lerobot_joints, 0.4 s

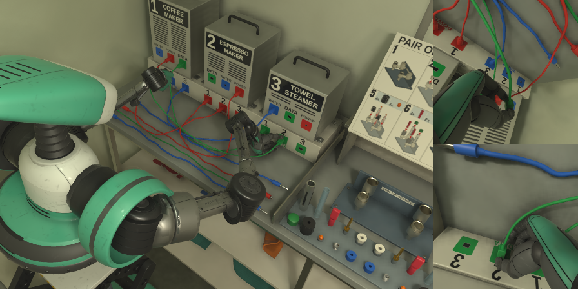R joints 71 23 -78 66 29 -71 -103, 698 -201 39, 88 -43 -21, -19 9 -98, 14, tips 15 26 124, 15 67 125, 7 44 71, -10 41 65, -21 39 58. L joints 40 20 -28 104 -17 -98 -75, 579 293 169, 40 91 -11, -56 33 76, 3, tips 14 -35 124, 16 -60 126, 7 -45 63, -10 -43 56, -22 -42 51. Torso joints 290. Base. Camera -220 -588 983, 58 41 -71, 61 -79 4
{"right_j1.pos": 71.2, "right_j2.pos": 23.2, "right_j3.pos": -77.6, "right_j4.pos": 66.2, "right_j5.pos": 29.3, "right_j6.pos": -70.9, "right_j7.pos": -103.1, "right_grip.pos": 15, "right_thumb_x.pos": 14.9, "right_thumb_y.pos": 26.4, "right_thumb_z.pos": 124.4, "right_index_x.pos": 14.9, "right_index_y.pos": 67.3, "right_index_z.pos": 125.0, "right_middle_x.pos": 6.6, "right_middle_y.pos": 44.2, "right_middle_z.pos": 70.8, "right_ring_x.pos": -10.1, "right_ring_y.pos": 40.8, "right_ring_z.pos": 65.3, "right_little_x.pos": -21.5, "right_little_y.pos": 39.1, "right_little_z.pos": 58.3, "left_j1.pos": 39.8, "left_j2.pos": 19.8, "left_j3.pos": -28.0, "left_j4.pos": 103.7, "left_j5.pos": -17.3, "left_j6.pos": -97.6, "left_j7.pos": -75.1, "left_grip.pos": 3, "left_thumb_x.pos": 14.4, "left_thumb_y.pos": -34.7, "left_thumb_z.pos": 124.5, "left_index_x.pos": 15.8, "left_index_y.pos": -59.6, "left_index_z.pos": 126.4, "left_middle_x.pos": 6.9, "left_middle_y.pos": -45.0, "left_middle_z.pos": 62.8, "left_ring_x.pos": -9.9, "left_ring_y.pos": -43.0, "left_ring_z.pos": 55.5, "left_little_x.pos": -22.0, "left_little_y.pos": -42.4, "left_little_z.pos": 50.5, "t1.pos": 290.3, "forward.pos": 0.0, "left.pos": 0.0, "turn_left.pos": 0.0}

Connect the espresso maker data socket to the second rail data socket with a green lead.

{"right_j1.pos": 71.1, "right_j2.pos": 24.0, "right_j3.pos": -77.6, "right_j4.pos": 68.6, "right_j5.pos": 29.2, "right_j6.pos": -72.4, "right_j7.pos": -102.3, "right_grip.pos": 14, "right_thumb_x.pos": 15.0, "right_thumb_y.pos": 27.2, "right_thumb_z.pos": 125.2, "right_index_x.pos": 15.0, "right_index_y.pos": 67.0, "right_index_z.pos": 125.0, "right_middle_x.pos": 6.6, "right_middle_y.pos": 44.2, "right_middle_z.pos": 72.8, "right_ring_x.pos": -10.1, "right_ring_y.pos": 39.8, "right_ring_z.pos": 65.8, "right_little_x.pos": -20.5, "right_little_y.pos": 39.1, "right_little_z.pos": 62.2, "left_j1.pos": 39.8, "left_j2.pos": 19.8, "left_j3.pos": -27.9, "left_j4.pos": 103.7, "left_j5.pos": -17.3, "left_j6.pos": -97.6, "left_j7.pos": -75.1, "left_grip.pos": 0, "left_thumb_x.pos": 15.1, "left_thumb_y.pos": -45.7, "left_thumb_z.pos": 121.0, "left_index_x.pos": 17.6, "left_index_y.pos": -47.5, "left_index_z.pos": 122.6, "left_middle_x.pos": 6.8, "left_middle_y.pos": -45.0, "left_middle_z.pos": 62.8, "left_ring_x.pos": -10.1, "left_ring_y.pos": -42.8, "left_ring_z.pos": 55.8, "left_little_x.pos": -21.4, "left_little_y.pos": -41.9, "left_little_z.pos": 50.9, "t1.pos": 290.3, "forward.pos": 0.1, "left.pos": 0.0, "turn_left.pos": 0.0}
